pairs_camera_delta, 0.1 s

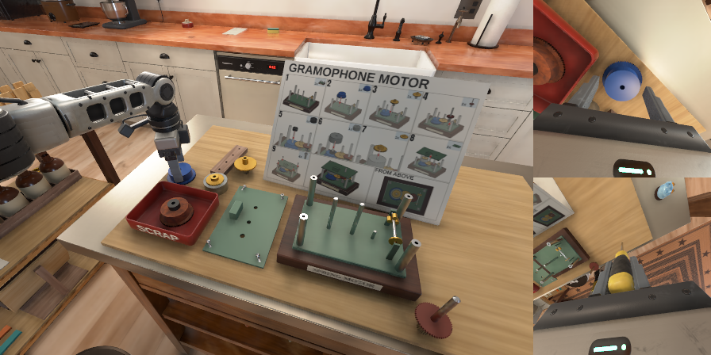R 461 4 197, 1 75 67, 84 35 -41, 29. L -232 -28 657, 0 75 66, -22 -64 74, 78. Base. Head 18 41. Camera 456, 0 -75 -66

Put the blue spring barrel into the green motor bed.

R: position x=+0 y=+0 z=+0 grip=-10 | L: position x=+0 y=+9 z=+8 rotation rx=+0.0 ry=+0.0 rz=+0.0 | base forward=+0 left=+0 turn_left=+0.0
